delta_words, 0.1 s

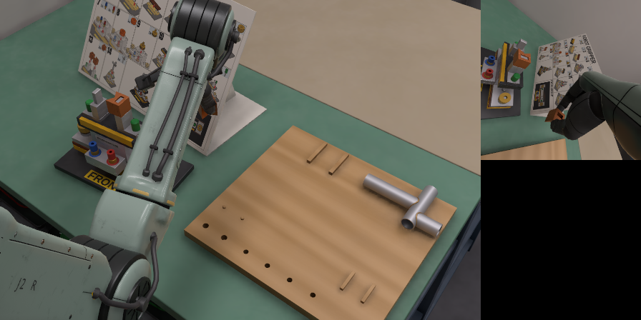R -66 624 740, 20 98 9, -35 -2 94, 9, tips 20 35 149, 22 71 150, 8 54 76, -13 51 68. Base. Camera 819, 0 73 69, 100 1 0

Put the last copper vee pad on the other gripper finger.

R left 45 up 21 away 7 ccw 9 close 9t501513497i502489496m500500500r500500500 B500500500
